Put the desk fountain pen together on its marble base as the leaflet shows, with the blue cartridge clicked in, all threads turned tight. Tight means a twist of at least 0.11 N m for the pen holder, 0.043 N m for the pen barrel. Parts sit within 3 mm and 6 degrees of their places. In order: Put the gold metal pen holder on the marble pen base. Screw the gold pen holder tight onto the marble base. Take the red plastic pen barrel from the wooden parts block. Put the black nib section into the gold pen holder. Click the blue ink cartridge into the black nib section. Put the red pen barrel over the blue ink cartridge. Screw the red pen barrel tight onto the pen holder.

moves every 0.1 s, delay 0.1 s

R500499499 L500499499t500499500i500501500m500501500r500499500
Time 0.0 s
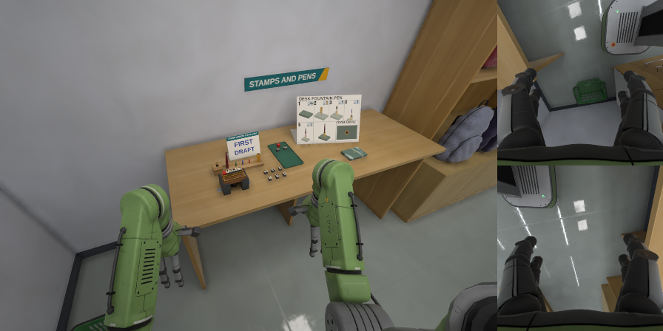C542 R548653341495600503478496598126t518426647i518574647m482574647r482426647e548617266 L448653319504600505508504400126t518574647i518426647m482426647r482574647e449620245

R497501500502492501500t500506500i500494500m500494500r500506500 L492501500500499500500t500494500i500506500m500506500r500494500
R492504501506479502500t500512500i500489500m500489500r500511500 L480503501500497500500t500488500i500512500m500512500r500488500
R487507503511465502500i500489500m500489500r500511500 L466505502500493500500t500488500i500512500m500512500r500488500
R484510506514454502500t500509499i500489499m500489499r500511499 L455506503499489500500t500491500i500511500m500511500r500489500
R483512509517449500500t500506500i500496500m500496500r500504500 L449507504499486500500t500494500i500511500m500511500r500489500
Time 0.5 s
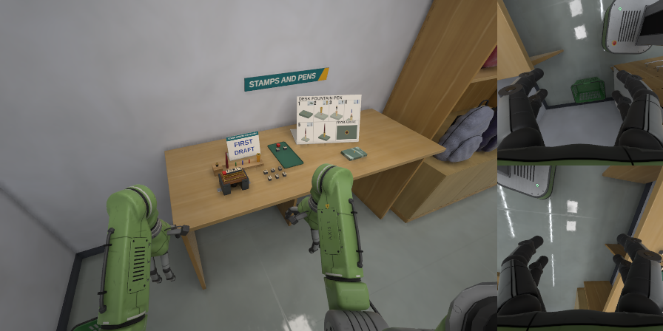C542 R544655342490599511445485582109t518438647i518563647m482563647r482437647e547620264 L438655320504600504515504401108t518562647i518438647m482438647r482562647e447620246

R483513511519448498500i500496500m500496500r500504500 L448507505499485501500t500495500i500511500m500511500r500489500
R484513511521448495500t500500501i500491501m500491501r500509501 L448507505499485501500t500495500i500511500m500511500r500489500
R484514512522449492500t500515502i500469499m500469499r500531499 L449507504499485501500t500494500i500511500m500511500r500489500e483498514
R483515512524451489500t500501500i500500499m500500499r500500499e499507492 L449507504499485501500t500493500i500511500m500511500r500489500e482496515
R482515512525452486500t500512500i500489500m500489500r500511500e499503490 L449507504499485501500t500492500i500511500m500511500r500489500e480497516
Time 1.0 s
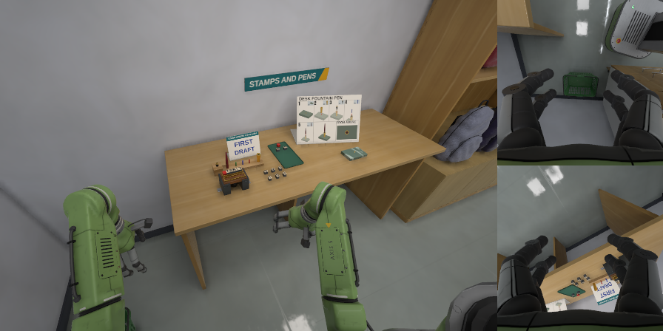C542 R535662349479593531402479497079t518448648i518543647m482543647r482457647e547629257 L411659323504600502541501409083t518553647i518454647m482454647r482546647e440621253

R480515510526454482500t500493498i500516499m500516499r500484499 L448507504500485501500t500491500i500512500m500512500r500488500
R479514508527456479500 L448507504500485501500t500491500i500512500m500512500r500488500
R478513506526457476500 L449507505500485501500t500491500i500512500m500512500r500488500
R477512504526458473500 L449507505499485502500t500490500i500505500m500505500r500495500
R476511501526460470500 L449507505499485502500t500488500i500505500m500505500r500495500
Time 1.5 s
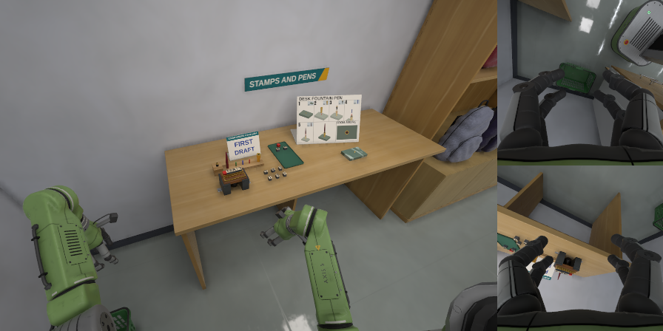C542 R524669355477582552439529427096t518443646i518555646m482555646r482445646e547633248 L384663326503600502564499423053t518540647i518470647m482470647r482530647e427620263

R476509498526462468500r500499500 L449506505500485502500t500488500
R477508496526464466500 L450506505500485502500t500490497i500518495m500518495r500482495
R477507496525465464500 L450507504500486502500t500498500i500501500m500501500r500499500
R478507495524467462500 L450507505500486502500t500499500
R479506495524469460500 L449506505500485502500i500492502m500492502r500508502
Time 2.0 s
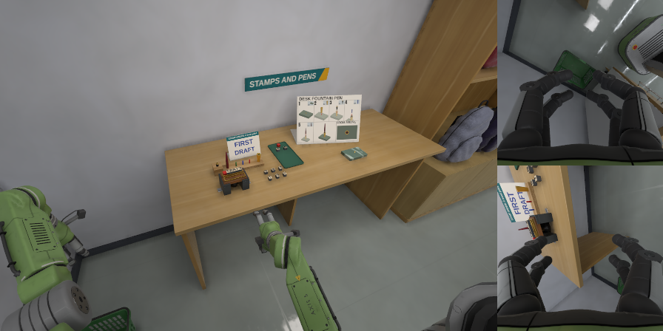C542 R512674355481566572525574438097t518443646i518556646m482556646r482443646e550637238 L357667328501600500582499442031t518527646i518480645m482480645r482520645e411617272

R481506496524471459500 L457505505500488502500
R482506496524473458500 L468503504501493501500
R483506497523475456500 L483501502
R484506498523478454500 L494499500
R487505499520482460500
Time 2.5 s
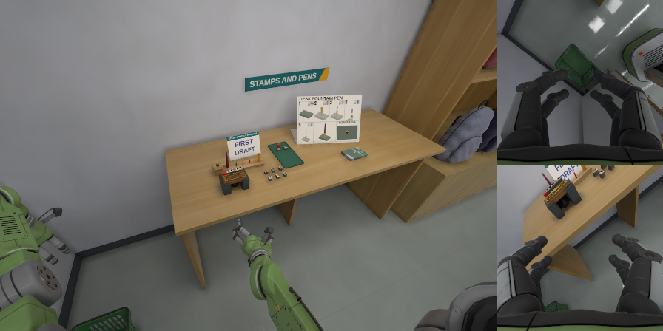C542 R502676354485545588592539496097t518443646i518556646m482556646r482443646e555640235 L340670330501600500589499455037t518526646i518474647m482474647r482526647e397608278

R491504500514488470500
R496502500508493482500e499509503 Le500499501
R499500500
R501499499501500499500
hold
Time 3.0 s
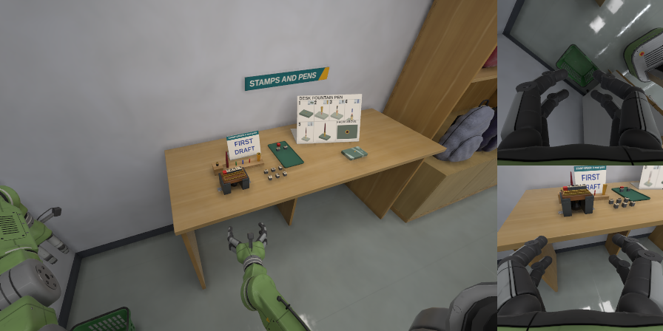C542 R498677354486535593599500515097t518443646i518556646m482556646r482443646e555643236 L340669330500600500589500455037t518526647i518474647m482474647r482526647e397607278

L502499499
hold
hold
hold
R502499499 L502498499
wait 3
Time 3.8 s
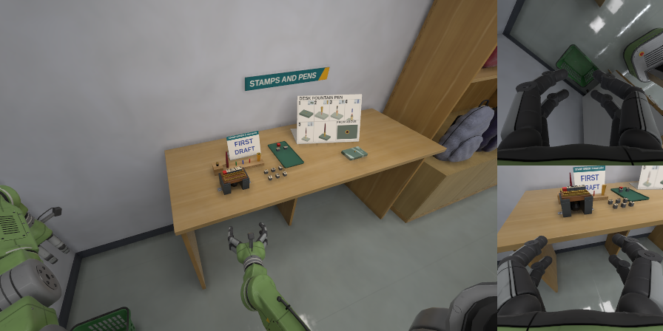C542 R498677354486534593599500515097t518443646i518556646m482556646r482443646e555643236 L340669330500600500589500455037t518526647i518474647m482474647r482526647e397607278

R500498500501499500500
R497493501504498501500
R491484503508495503500
R482475502512492505500
R473468500515487507500
R464466494516482508500e500504500
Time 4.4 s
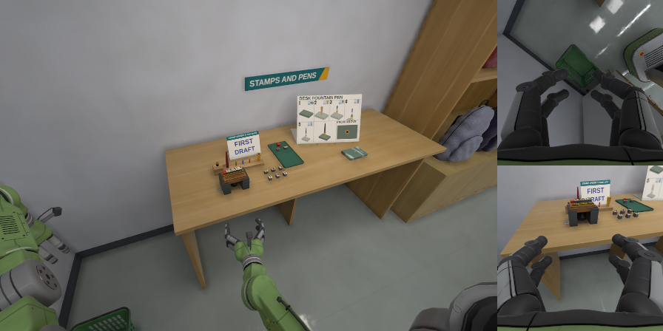C542 R494670355479524595598502521097t518443646i518556646m482556646r482443646e555644236 L340669330500600500589500455037t518526647i518474647m482474647r482526647e397607278

R456467486515477507500
R451475475512473505500
R450486467508470501500
R453500461502469497500
R460513459497470493500
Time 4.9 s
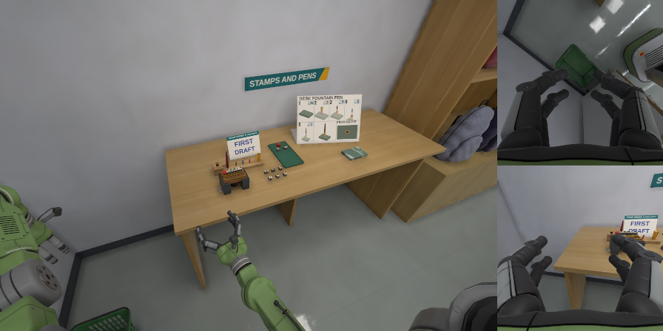C542 R469656346441500581581502559097t518443646i518556646m482556646r482443646e555647236 L340669330500600500589500455037t518526647i518474647m482474647r482526647e397607278

R470525459494474489500
R481533464491479487500
R490535471490484486500
R498532478491489486500
R502525485493493489500
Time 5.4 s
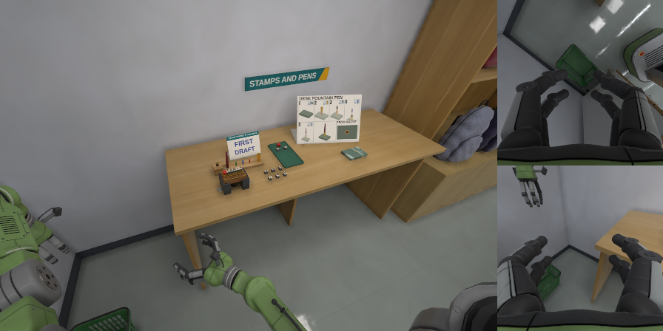C542 R454669327415521549550499587097t518443646i518556646m482556646r482443646e554638237 L340669330500600500589500455037t518526647i518474647m482474647r482526647e397607278

R503515491495497493500
hold
hold
hold
R510499504500497498500 L501485499
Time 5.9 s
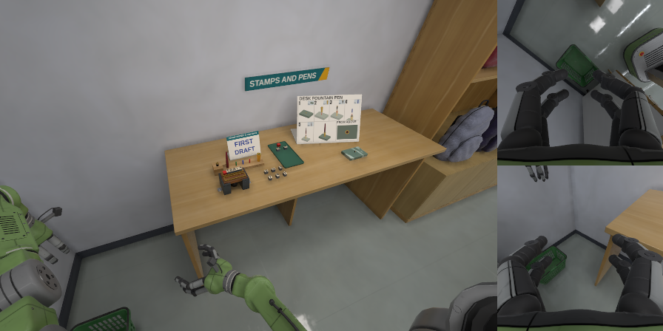C542 R454677322416534542545500589097t518443646i518556646m482556646r482443646e554634238 L340669330500600500589500455037t518526647i518474647m482474647r482526647e397607278

R519499509499493497500 L500473499
R527498514499488496500 L500477499
R531499516499485495500
R533499518499483495500
R533499518498483496500
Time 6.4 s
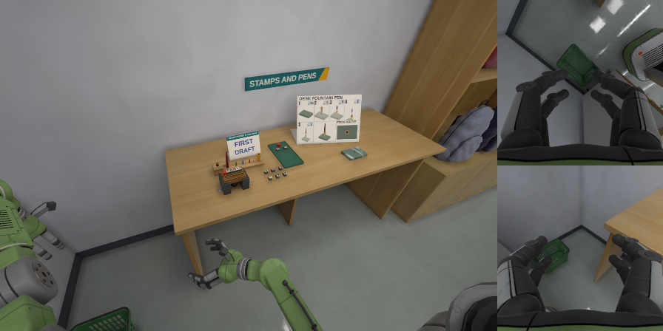C542 R464677327413539528531499595097t518443646i518556646m482556646r482443646e550634241 L339662330500600500589500455037t518526647i518474647m482474647r482526647e397605278

R534499519499482497500
R534499519499482498500
R534499518499482500500
R534499517499482501500
R533499518499482503500
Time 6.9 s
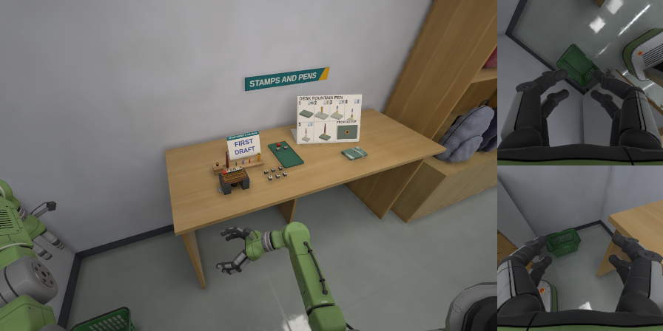C542 R481677336410543499499500600097t518443646i518556646m482556646r482443646e546634261 L340662330500600500589500455037t518526647i518474647m482474647r482526647e397605278

R532499518499483503500 L501498499
R527499514500487503500
R520499509500492502500
R510499504
R504499500
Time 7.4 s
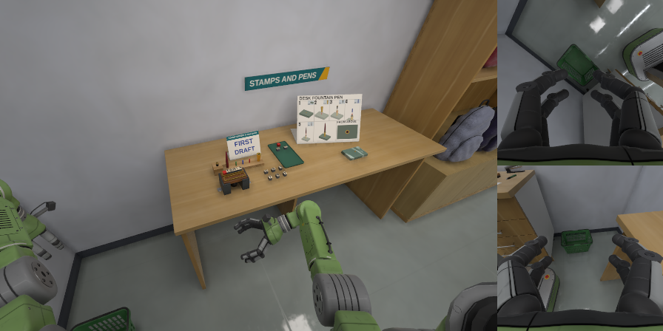C542 R495677343410538476474500597097t518443646i518556646m482556646r482443646e549628284 L339662330500600500589500455037t518526647i518474647m482474647r482526647e397604277

hold
hold
hold
hold
B501499500
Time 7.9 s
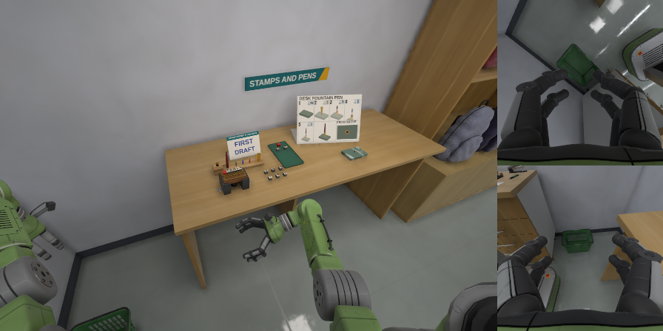C542 R496677343411538476474500597097t518443646i518556646m482556646r482443646e549628286 L339662330500600500589500455037t518526647i518474647m482474647r482526647e397604278

B502496500
R501499499 B505492501
B508487501
B510483501
B513478501
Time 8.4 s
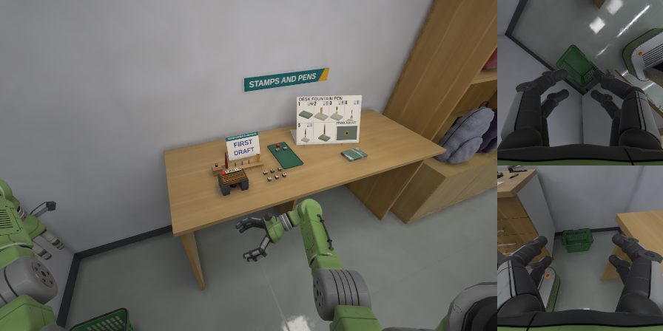C542 R497677344411538476474500597097t518443646i518556646m482556646r482443646e550628286 L340662330501600500589500455037t518526647i518474647m482474647r482526647e398605279

B515474501
B518470502
B520467502
B523463503
B525459502
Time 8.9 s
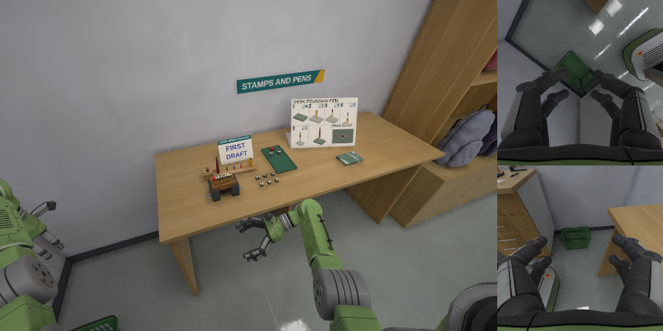C542 R497677344411538476474500597097t518443646i518556646m482556646r482443646e550628286 L340662330500600500589500455037t518526647i518474647m482474647r482526647e397604278

B527455503
B529452503
B530449503
B532447503
B534444503
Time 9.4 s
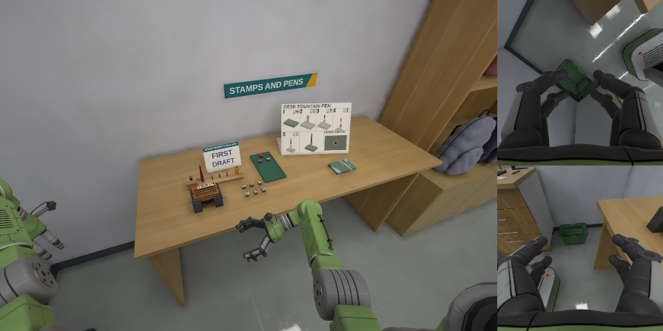C542 R497677344411538476474500597097t518443646i518556646m482556646r482443646e550628286 L340662330500600500589500455037t518526647i518474647m482474647r482526647e397604278

B535442504
B536439504
B537438504
B539436503
B539435504
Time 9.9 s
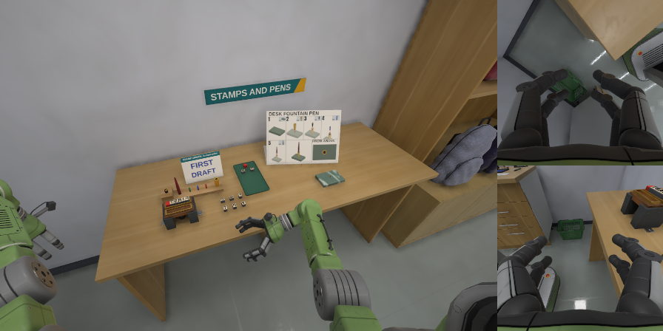C542 R496677344411538476474500597097t518443646i518556646m482556646r482443646e550628286 L340662330500600500589500455037t518526647i518474647m482474647r482526647e397604278

B540434504
B540434504
B540434504
B540434504
B540434504
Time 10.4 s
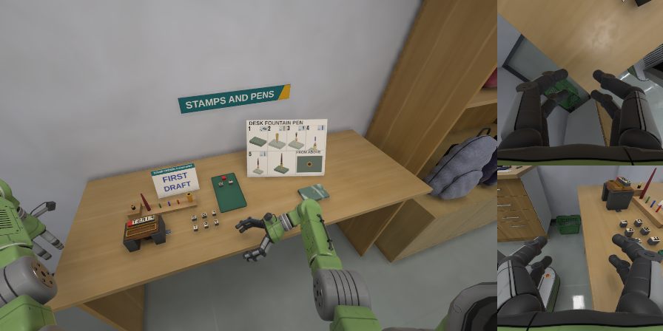C542 R496677343411538476474500597097t518443646i518556646m482556646r482443646e549628285 L339662330500600500589500455037t518526647i518474647m482474647r482526647e396604278

B540434504
B539435504
B538436504
B537438504
B537440504
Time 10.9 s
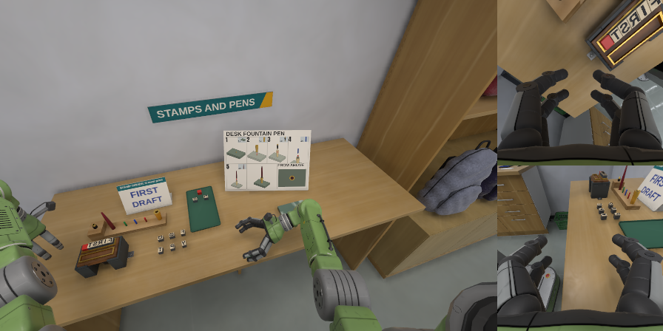C542 R496677343411538476474500597097t518443646i518556646m482556646r482443646e549628285 L339662330500600500589500455037t518526647i518474647m482474647r482526647e396604278

B536441503
B534443503
B532446503
B531449503
B529452503
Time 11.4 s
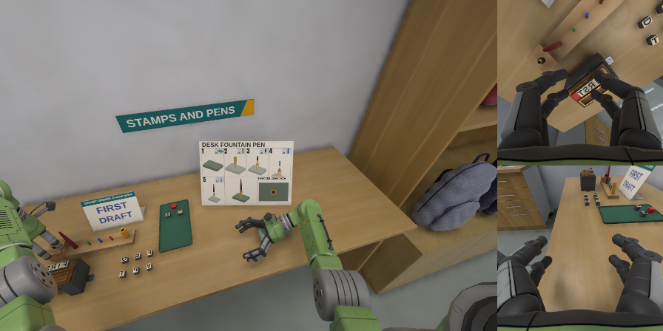C542 R496677343411538476474500597097t518443646i518556646m482556646r482443646e549628285 L339662329500600500589500455037t518526647i518474647m482474647r482526647e396604277

B527456503
B525459503
B523462502
B520466502
B518470502
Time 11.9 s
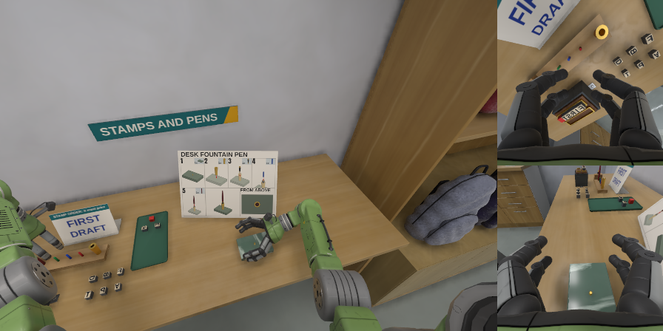C542 R496677343411538476474500597097t518443646i518556646m482556646r482443646e549628285 L339662329500600500589500455037t518526647i518474647m482474647r482526647e396604277

B515474502
B513478501
B510483501
B508487501
B505491501
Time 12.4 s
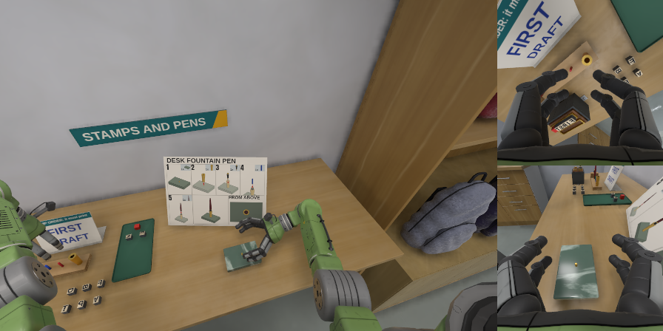C542 R496677343411538476474500597097t518443646i518556646m482556646r482443646e549628285 L339662329500600500589500455037t518526647i518474647m482474647r482526647e396605277

hold
hold
hold
hold
hold
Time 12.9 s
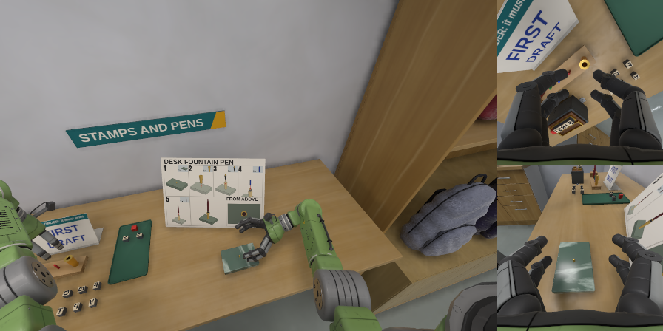C542 R496677343411538476474500597097t518443646i518556646m482556646r482443646e549628285 L339662330500600500589500455037t518526647i518474647m482474647r482526647e397605278

hold
L506512501
L509524501
L508520499
hold
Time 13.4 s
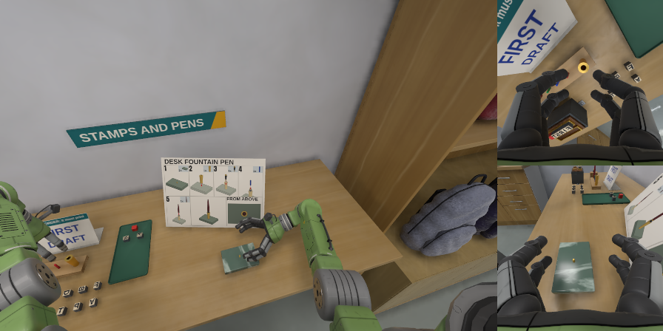C542 R496677343411538476474500597097t518443646i518556646m482556646r482443646e549628285 L341667330501600500589499455037t518526647i518474647m482474647r482526647e397607278

L501499499
hold
hold
L501506493
L501513488
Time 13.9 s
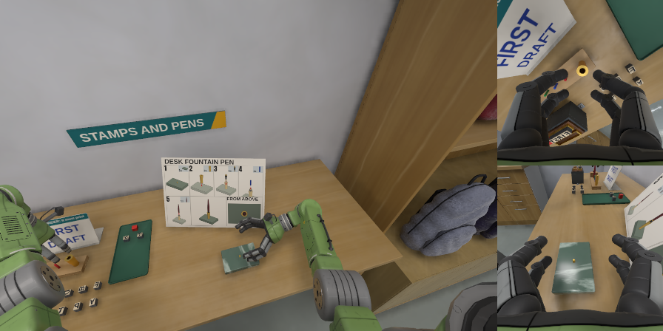C542 R496677343411538476474500597097t518443646i518556646m482556646r482443646e549628285 L341669330500600500589500455037t518526647i518474647m482474647r482526647e398608278

L501518488
L500517493
L501515497
L501512500500500501500
L502513500
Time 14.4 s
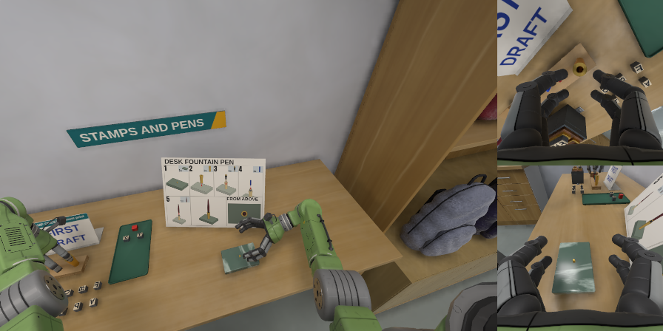C542 R496677343411538476474500597097t518443646i518556646m482556646r482443646e549628285 L341677327501600500589499455037t518526646i518474647m482474647r482526647e399613275

L502514499
L501512499
L501508499
L501503499
hold
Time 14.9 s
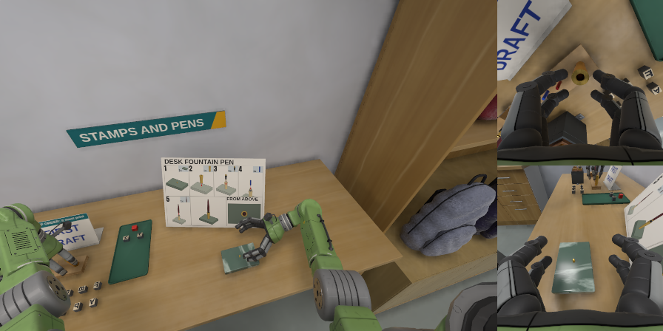C542 R496677343411538476474500597097t518443646i518556646m482556646r482443646e549628285 L341684327500600500589500455037t518526647i518474647m482474647r482526647e399615275

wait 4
L501498498
hold
hold
hold
R510504498500501500500 L502499499500501500500t500495500i500506500m500506500r500494500
